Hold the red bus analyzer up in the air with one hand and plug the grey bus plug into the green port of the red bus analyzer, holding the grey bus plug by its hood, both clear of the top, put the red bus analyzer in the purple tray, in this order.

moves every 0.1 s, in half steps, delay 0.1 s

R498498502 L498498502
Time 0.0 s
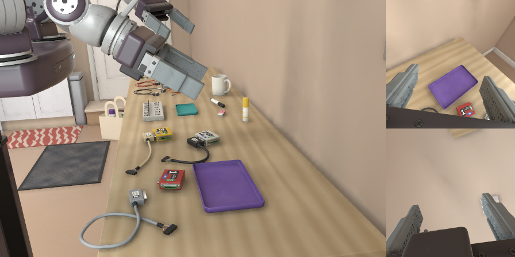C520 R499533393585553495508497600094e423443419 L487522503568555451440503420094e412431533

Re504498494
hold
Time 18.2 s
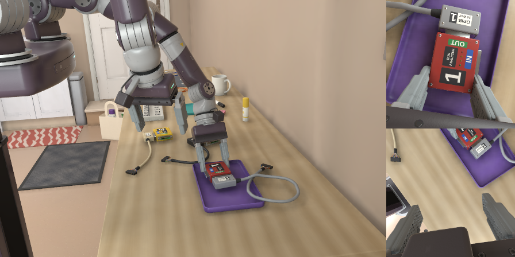C520 R476570441511594533596499470094e451448427 L508619484513589456402504479059e459511519

L496508502
L498496502500500500500
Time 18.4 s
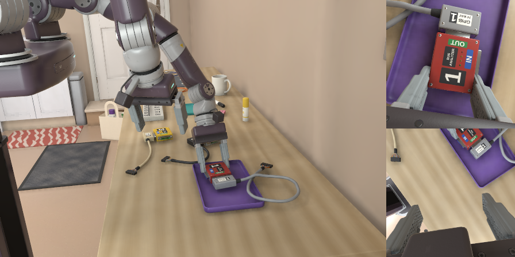C520 R476569441511594533596499470094e451448427 L508619485513589455402504479059e459512519

hold
hold
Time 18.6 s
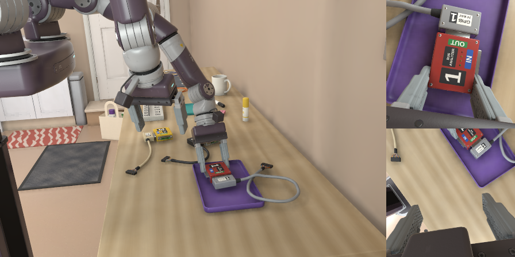C520 R476570441511594533596499470094e451448427 L508619485513588455402504479059e459512519

hold
L496498502
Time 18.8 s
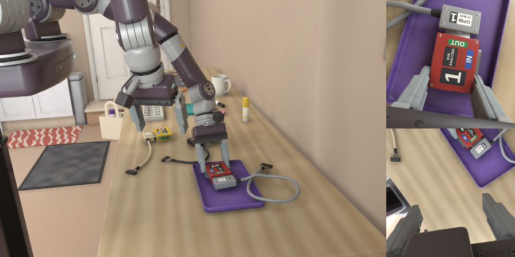C520 R476570441511594533596499470094e451448427 L508619485513589455402504479059e459512519

hold
hold
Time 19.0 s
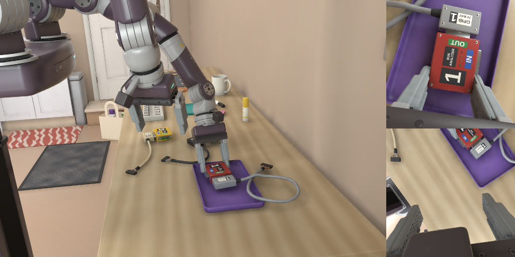C520 R476570441511594533596499470094e451448427 L508619485513589455402504479059e459512519

L498498502500500502510
L496498500500500502507
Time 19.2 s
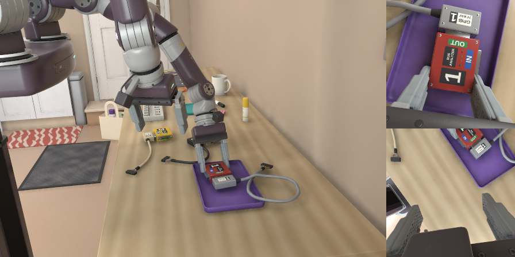C520 R476570441511594533596499470094e451448427 L508619485513589455402504479059e459512519

hold
L496498502
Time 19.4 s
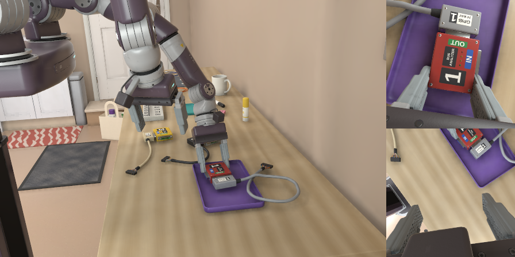C520 R476570441511594533596499470094e451448427 L508619485513589455402503479059e459512519

hold
hold
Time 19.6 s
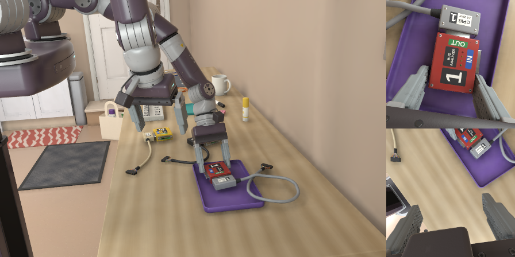C520 R476570441511594533596499470094e451448427 L508619485513589455402503479066e459512519

hold
L498482502
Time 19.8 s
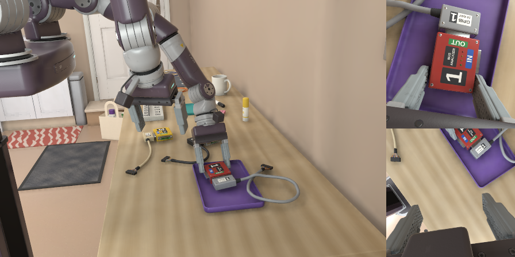C520 R476570441511594533596499470094e451448427 L508619485512589455402503479066e459512519

L498458502500500500506
L484438506
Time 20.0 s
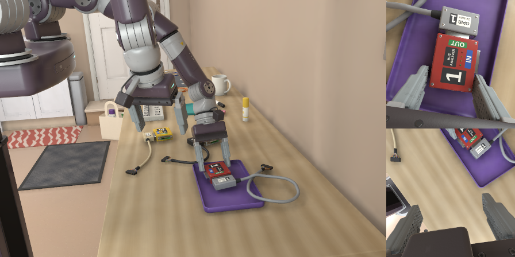C520 R476570441511594533596499470094e451448427 L508616485513589455402503479067e460511519

L462432513500500500510
L443432520
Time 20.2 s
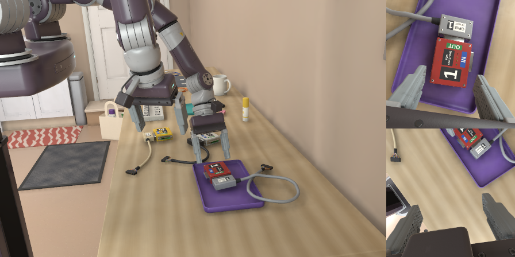C520 R476570441511594533596500470094e451448427 L506610485513589456402504479082e460503519

L431438526500502502508
L427446526500502502500
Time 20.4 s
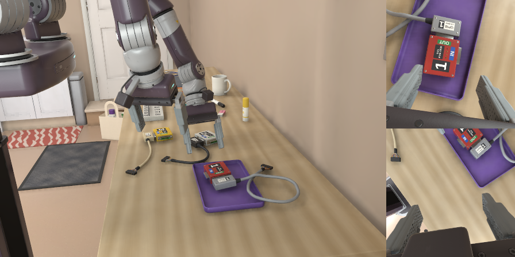C520 R476570441511594533596500470094e451448427 L499602488513589456402504479090e458493520

L431452526500500502503
L441460522
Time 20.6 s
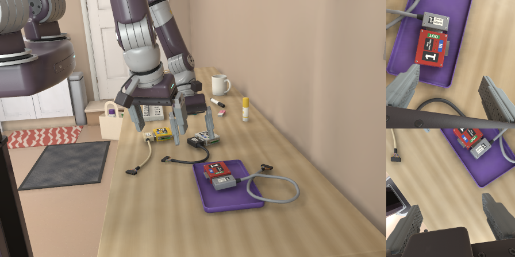C520 R476570441511594533596500470094e451448427 L492597491513589456402504479093e455485522

L456470515500502502500
L472482509
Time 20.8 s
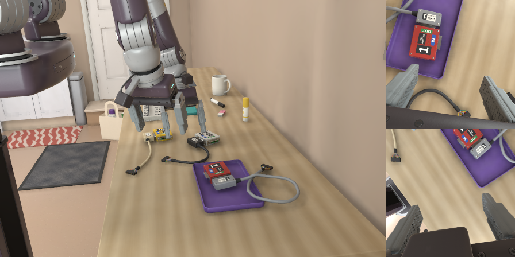C520 R476570441511594533596500470094e451448427 L486593493513589456402504479093e452479523

L486492506
hold
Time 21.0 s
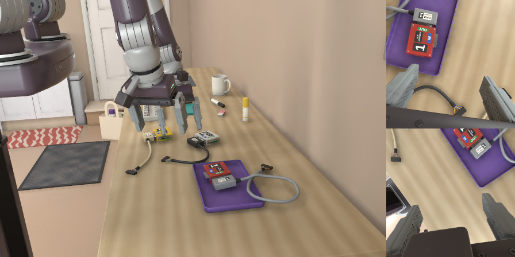C520 R476570441511594533596499470094e451448427 L484591494513589456402504479093e450476524

hold
hold
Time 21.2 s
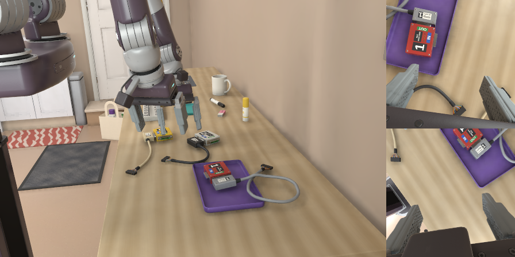C520 R476570441511594533596499470094e451448427 L484591494512589456402503479093e450476524

hold
hold
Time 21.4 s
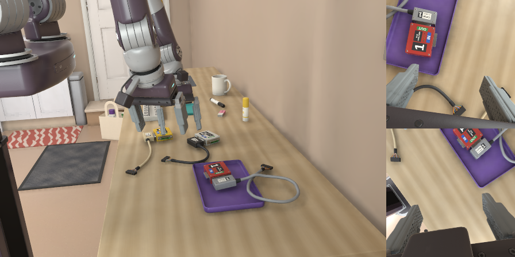C520 R476570441511594533596499470094e451448427 L484591494512589456402503479093e450476524

hold
hold
